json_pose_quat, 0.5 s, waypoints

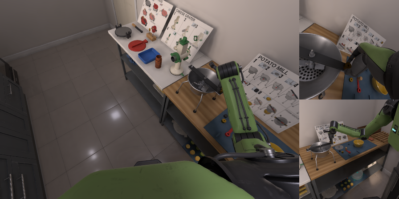R 487 -454 1072, 1 0 -100, 27 -96 0, 12, tips 13 26 124, 17 61 125, 7 44 70, -10 41 61. Base. Camera 118 -8 1633, 52 -5 -85, -10 -99 0
{"arm": {"position": [0.487, -0.454, 1.072], "rotation": [0.000, -0.991, -0.135, -0.003], "gripper": 0.012, "thumb": [0.013, 0.026, 0.124], "index": [0.017, 0.061, 0.125], "middle": [0.007, 0.044, 0.070], "ring": [-0.010, 0.041, 0.061]}, "base": [0.000, 0.000, 0.000]}

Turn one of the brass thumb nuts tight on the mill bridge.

{"arm": {"position": [0.488, -0.454, 1.073], "gripper": 0.017, "thumb": [0.006, 0.023, 0.124], "index": [0.025, 0.065, 0.125], "middle": [0.007, 0.044, 0.069], "ring": [-0.010, 0.041, 0.062]}}
